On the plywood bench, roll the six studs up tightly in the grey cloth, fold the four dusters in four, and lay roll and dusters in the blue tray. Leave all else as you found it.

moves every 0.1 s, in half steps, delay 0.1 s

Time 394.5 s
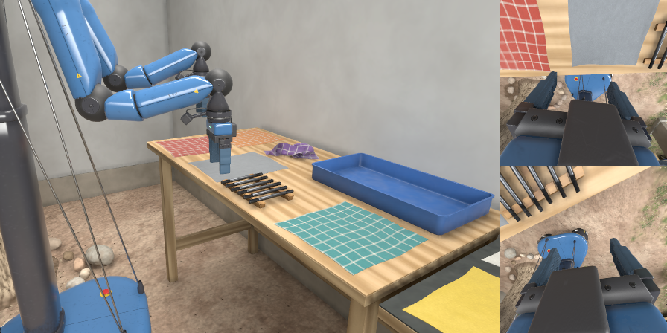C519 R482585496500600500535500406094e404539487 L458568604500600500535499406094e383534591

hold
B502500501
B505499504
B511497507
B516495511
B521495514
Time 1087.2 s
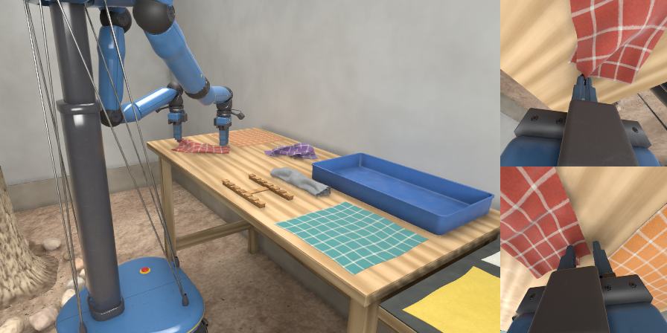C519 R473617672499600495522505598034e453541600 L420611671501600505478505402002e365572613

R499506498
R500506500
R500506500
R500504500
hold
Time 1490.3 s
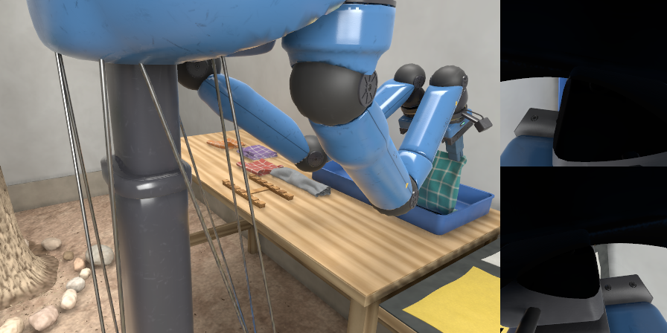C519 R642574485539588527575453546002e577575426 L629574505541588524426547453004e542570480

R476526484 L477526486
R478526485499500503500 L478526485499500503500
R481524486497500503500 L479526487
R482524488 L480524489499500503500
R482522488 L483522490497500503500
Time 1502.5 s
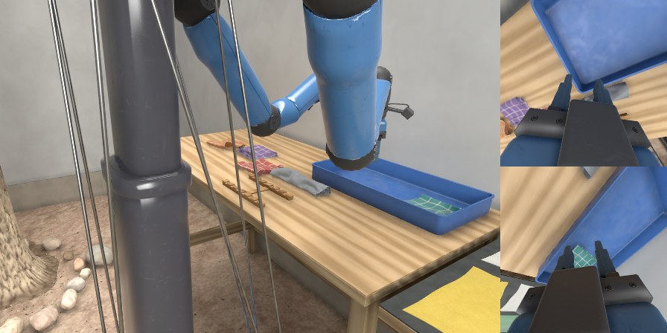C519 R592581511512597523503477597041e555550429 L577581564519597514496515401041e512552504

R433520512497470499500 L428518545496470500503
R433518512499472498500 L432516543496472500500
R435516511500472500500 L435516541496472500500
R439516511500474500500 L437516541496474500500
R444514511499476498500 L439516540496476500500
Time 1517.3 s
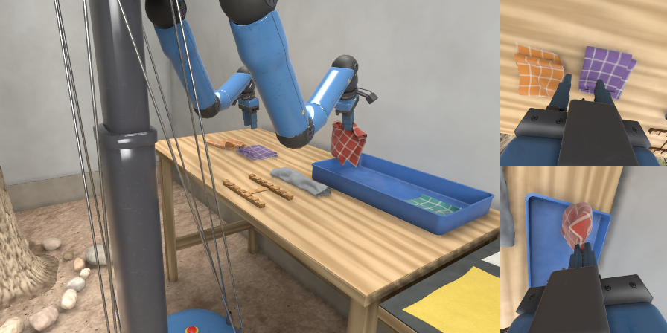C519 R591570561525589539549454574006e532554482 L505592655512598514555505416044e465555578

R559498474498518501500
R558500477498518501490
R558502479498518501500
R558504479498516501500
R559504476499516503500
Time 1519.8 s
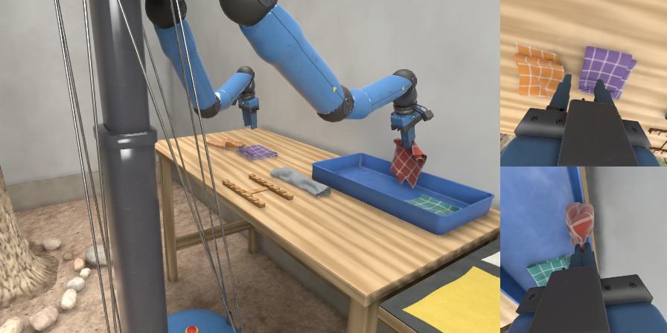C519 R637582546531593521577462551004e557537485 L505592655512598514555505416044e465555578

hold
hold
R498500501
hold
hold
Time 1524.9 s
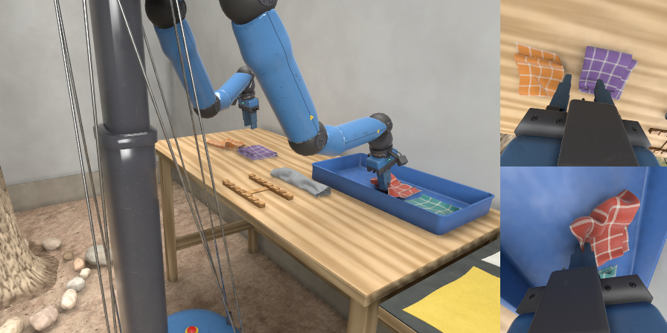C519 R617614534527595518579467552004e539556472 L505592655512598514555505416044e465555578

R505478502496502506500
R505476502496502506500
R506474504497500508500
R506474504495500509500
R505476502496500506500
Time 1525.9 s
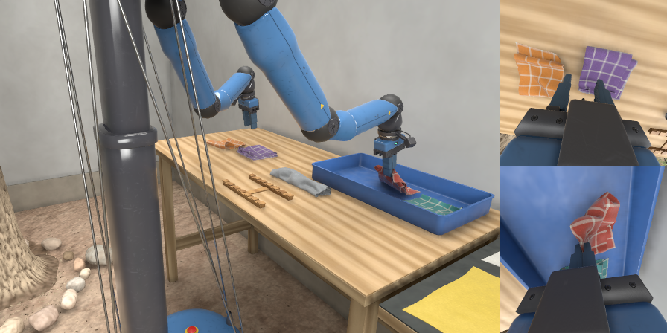C519 R620603535518598511582479553004e547549478 L505592655512598514555505416044e465555578

hold
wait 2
R500502500
R501506502
R503508503
R503510503
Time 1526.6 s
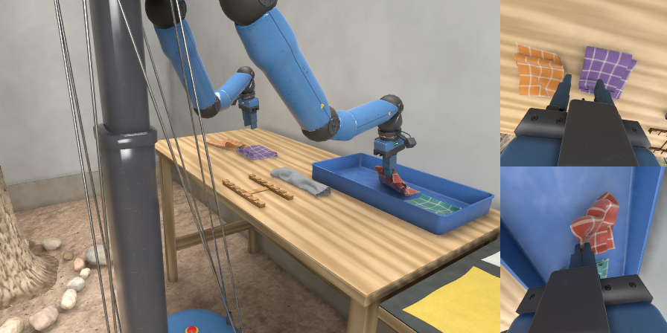C519 R620604535518598511582479553004e547548479 L505592655512598514555505416044e465555578

R503510503
R505512502
R506510504
R505512502
R506512504502500499500
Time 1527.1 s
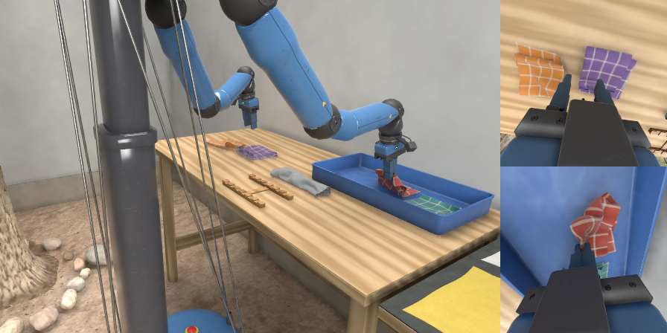C519 R621607536517598511582479553004e549547480 L505592655512598514555505416044e465555578

R506514504
R507514506
R509512505501500497500
R509512505
R506514504
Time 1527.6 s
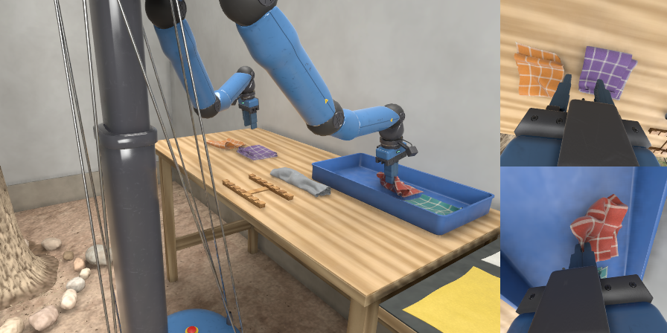C519 R623611538519598512582478553004e550545481 L505592655512598514555505416044e465555578

R507512506502500499500
R507510506
R505508502501500497500
R504508500
hold
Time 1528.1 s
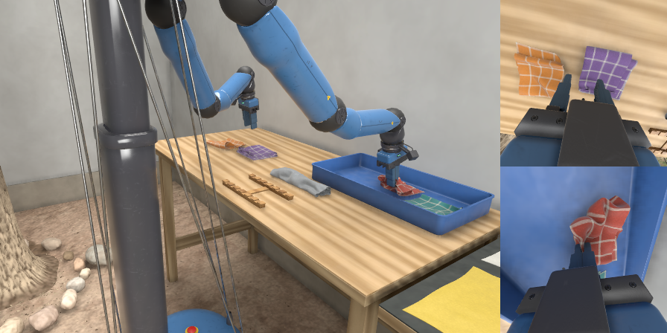C519 R625614539520597513581476553004e552543482 L505592655512598514555505416044e465555578

R501502502
hold
hold
R497500499
R494500496502500499500
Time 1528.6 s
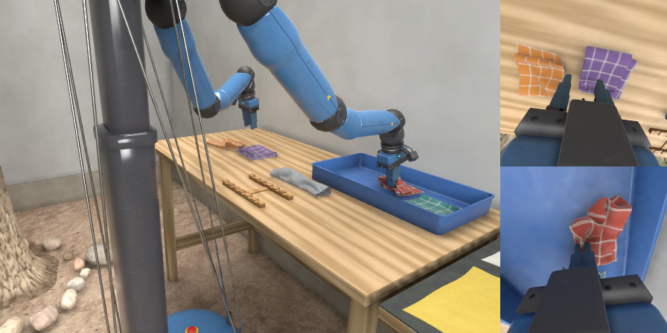C519 R625614539520597513581476553004e552543482 L505592655512598514555505416044e465555578

R493502494
R492502492501500497500
R490502493501500497500
R488502492501500497500
R486502493503500497500
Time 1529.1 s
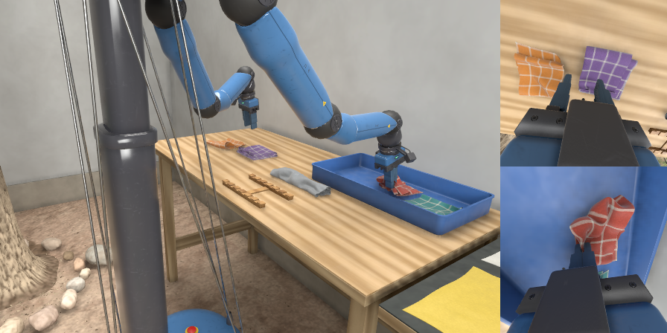C519 R623614538522596515581473553004e549547480 L505592655512598514555505416044e465555578

R485502491503500497500
R487502490503500497500
R488504492503500497500
R488504492503502497500
R488502492501502497500
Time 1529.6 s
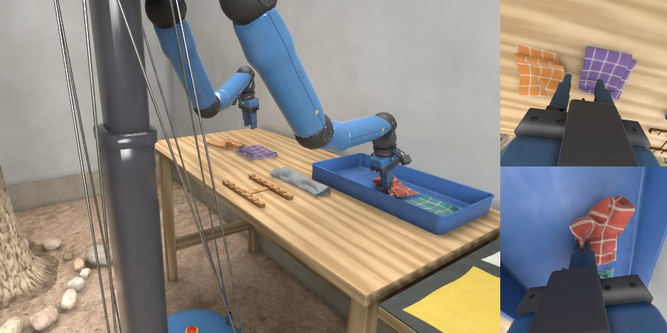C519 R620615535526595518580469552004e543552475 L505592655512598514555505416044e465555578

R490502493501500497500
R490504493501500497500
R493504494
R494504496
R497502497500500500500
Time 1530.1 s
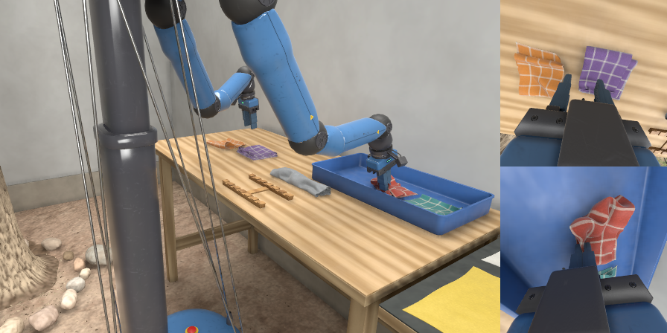C519 R617615534528594519579466551004e539556473 L505592655512598514555505416044e465555578

hold
hold
hold
R505502502
R509502505
R514502507499500503500
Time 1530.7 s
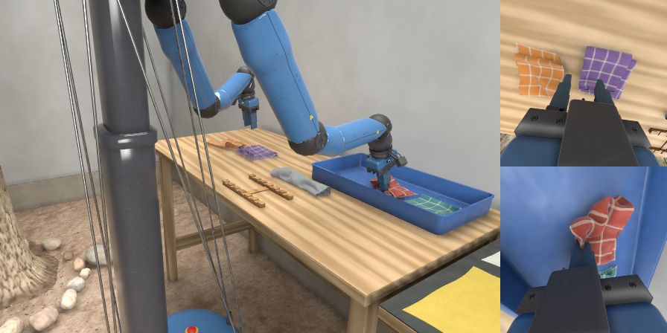C519 R618615534528594519579466551004e539556472 L505592655512598514555505416044e465555578

R517502510
R518500512499500503500
R517500510
R517500510498500501500
R515500509
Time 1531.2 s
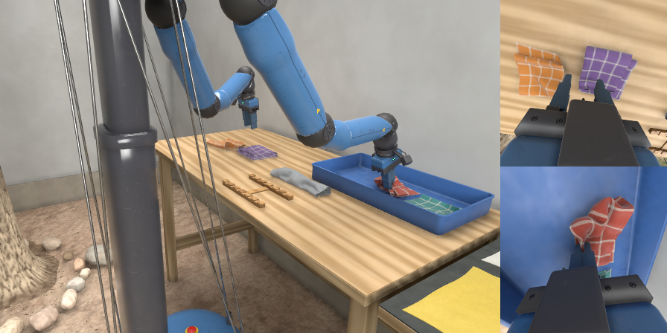C519 R622615537526595518579468552004e544552476 L505592655512598514555505416044e465555578

R510498509
R507498506499500503500
R503496503
R500494500
R499488498
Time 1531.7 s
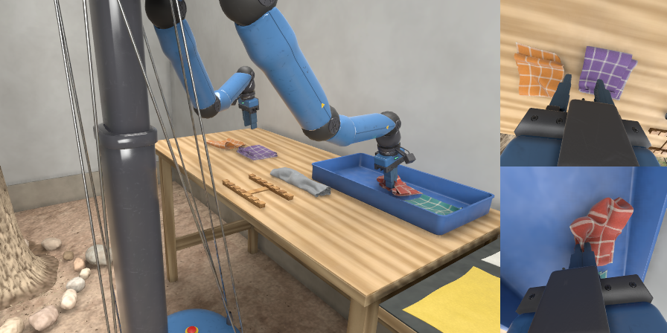C519 R624614538525595517580470552004e548548479 L505592655512598514555505416044e465555578

R499484498
R497480497
R497478497
R497480499
R497482499
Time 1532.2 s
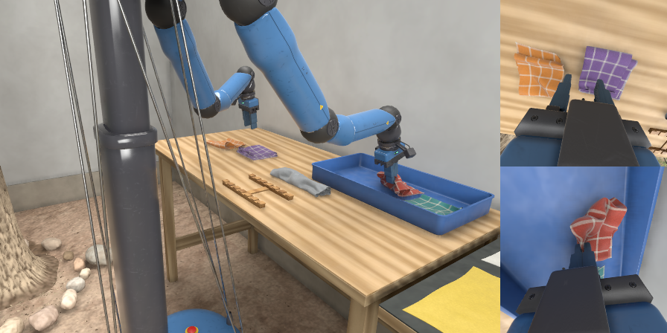C519 R624610538525595517580470552004e547549478 L505592655512598514555505416044e465555578

R497484499
R499486498
hold
hold
hold
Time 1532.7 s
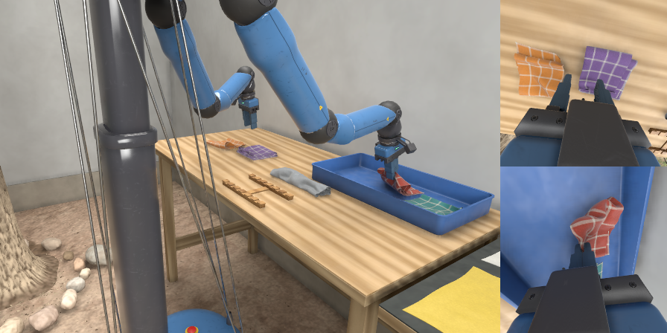C519 R623606538525595517580470552004e546550478 L505592655512598514555505416044e465555578

R497498499495502493500
R497498497488504488500
R495500498483504486500
R495500498478504484500
R494502496477504482500
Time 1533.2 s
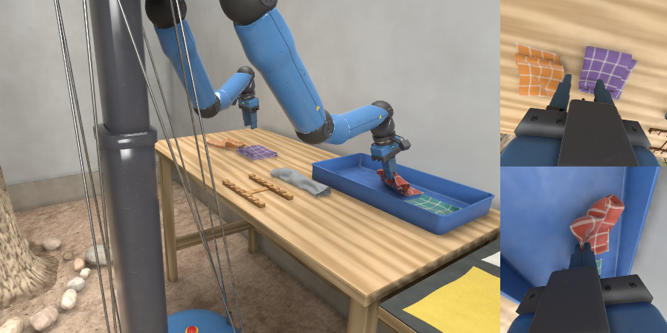C519 R623606537534594507578468553004e544550479 L505592655512598514555505416044e465555578

R494502496479504483500
R493502494485504487500
R493500494490502491500
R491502495496502495500
R491504495
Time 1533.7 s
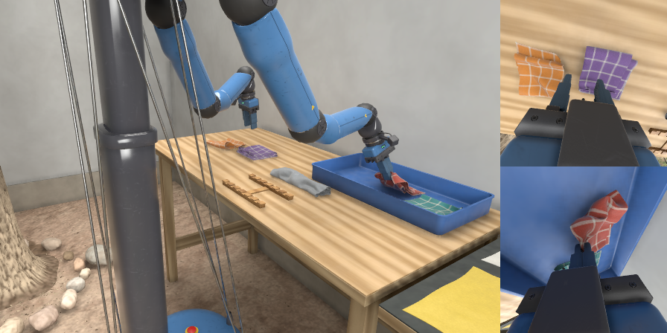C519 R621607536545589492576467556004e540551482 L505592655512598514555505416044e465555578

R491504495501500497500
R491506495
R490508493
R490508493
R490508493501500497500
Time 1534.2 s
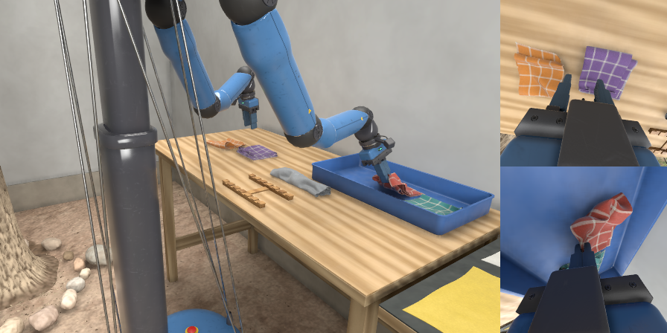C519 R618609534546588492575465556004e537553481 L505592655512598514555505416044e465555578

R490510493
R490510493
R491508495
R493508494502498499500
R493508494
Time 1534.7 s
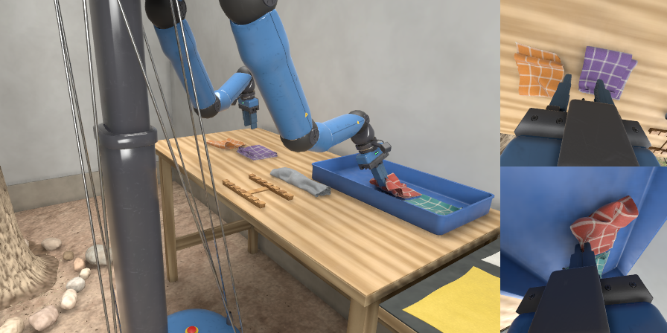C519 R616611533548588493575464556004e535555478 L505592655512598514555505416044e465555578

R494506496
R495504498
hold
R499502498
hold
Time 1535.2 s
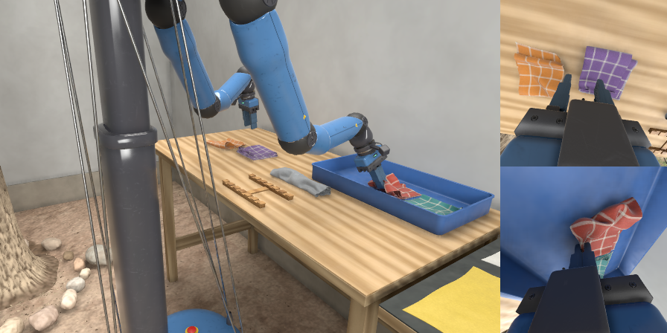C519 R615613532548588494574463556004e533557477 L505592655512598514555505416044e465555578

hold
hold
R503500501503500503500
R503500503510498507500
R506500504514498511500
R506500504517496514500
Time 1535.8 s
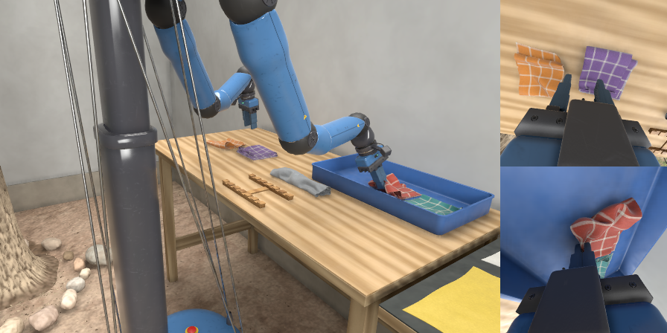C519 R615613532546589497575463555004e534557476 L505592655512598514555505416044e465555578

R506500504517496514500
R506500504517496514500
R506500504516496512500
R506500504516498511500
R503500503512498508500
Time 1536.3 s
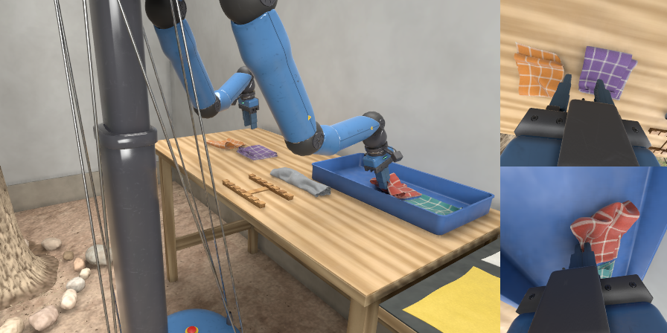C519 R617613533533593512578465552004e537556473 L505592655512598514554505416044e465555578

R502500499507498506510
R497500499503498503504
R495498498501500502518
R490496493
R490496491500500500524
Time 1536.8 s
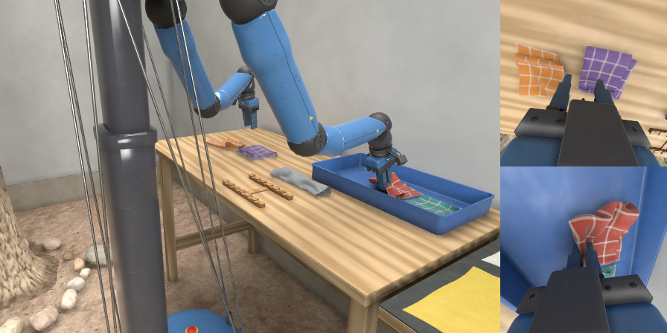C519 R617613534529594519579466551014e538556472 L505592655512598514555505416044e465555578

R487496490
R485494491500500500511
R488492492
R490494493
R491492495
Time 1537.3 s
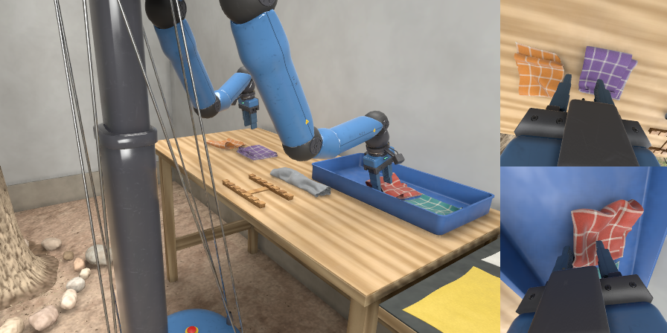C519 R614612531529594519579466551045e535559469 L505592655512598514555505416044e465555578

R494486496
R494480496
R494476496
R494474496
R497472497
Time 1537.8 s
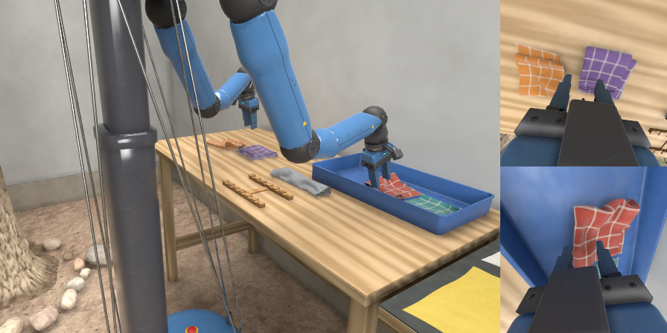C519 R612608530529594519579466551045e534560468 L505592655512598514555505416044e465555578

R497472499
R497474497
R497478499
R499484498
R500490500
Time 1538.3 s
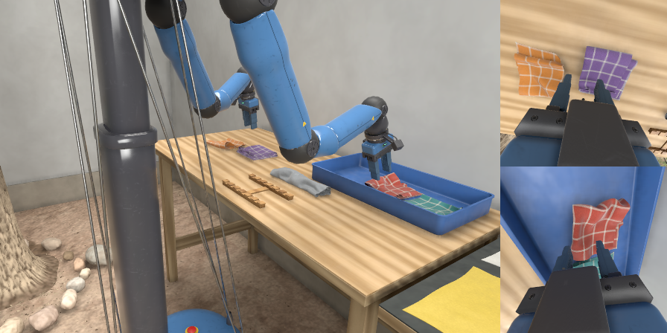C519 R611601530529594519579466551045e534560468 L505592655512598514555505416044e465555578

hold
hold
hold
R500504500498504505500
R500510500495506509500
R500514500494508511500
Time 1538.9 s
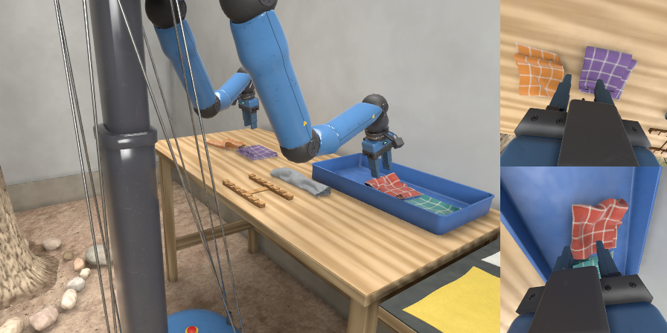C519 R611600530527595518580467551045e534559469 L505592655512598514554505416044e465555578

R500516500493510514500
R500518500492512517500
R501520502492512517500
R500520500493512514500
R500520500492510512500
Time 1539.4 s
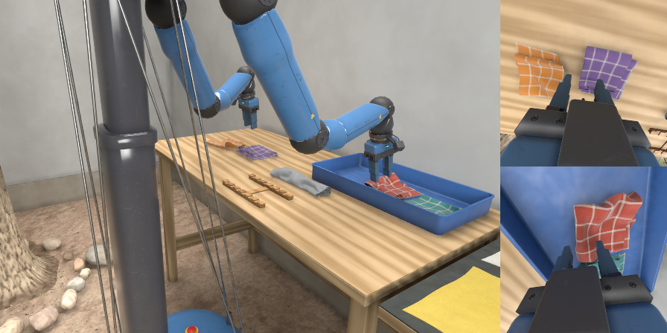C519 R611605530515598509588482544045e541554474 L505592655512598514555505416044e465555578

R500518500495508509500
R500514500496504506500
R499514498
R500512500500502500500
R498512501
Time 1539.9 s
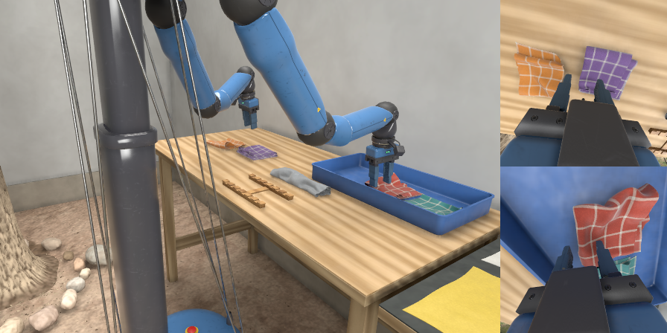C519 R611610530508600504591491539045e545551477 L505592655512598514555505416044e465555578

R498510501
R500508500
R500506500
hold
R499500498
